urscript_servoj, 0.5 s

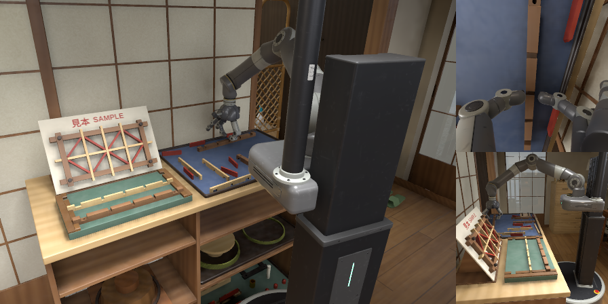R joints 19 63 32 71 -52 63 -15, 747 -11 833, 3 1 -100, 96 29 3, 21, tips 0 -23 158, 30 125 157, 0 21 160, -30 123 158. Torso joints 777. Base. Camera -650 575 1432, 84 -36 -41, -38 -93 3
servoj([0.3402, 1.1027, 0.5639, 1.2441, -0.9140, 1.0911, -0.2647])
rq_move(220)
set_thumb([0.000, -0.023, 0.158])
set_index([0.030, 0.125, 0.157])
set_middle([0.000, 0.021, 0.160])
set_ring([-0.030, 0.123, 0.158])
set_torso([0.777])
set_base([0.000, 0.000, 0.0000])

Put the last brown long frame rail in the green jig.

servoj([0.3386, 1.1153, 0.5581, 1.2455, -0.9143, 1.0716, -0.2542])
rq_move(223)
set_thumb([0.000, -0.021, 0.158])
set_middle([0.000, 0.019, 0.160])
set_ring([-0.030, 0.125, 0.157])
set_base([0.000, 0.000, 0.0001])
